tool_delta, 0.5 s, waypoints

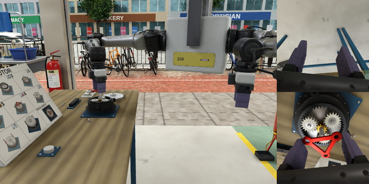R -201 273 1029, -1 100 0, 47 0 -88, 69. L 349 230 684, 0 100 0, -36 0 -93, 60. Base. Camera 399, 0 27 96, 100 1 0

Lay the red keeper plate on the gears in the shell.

R503498529500501500490 L500501500500500500500 B500500500
